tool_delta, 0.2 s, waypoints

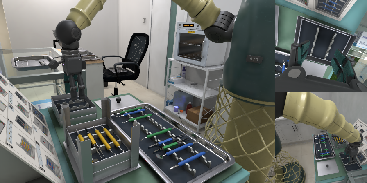R -244 276 702, 1 100 0, -55 0 84, 78. Camera 375, 1 35 94, 100 -3 0

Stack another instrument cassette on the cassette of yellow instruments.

R500501506499500503500
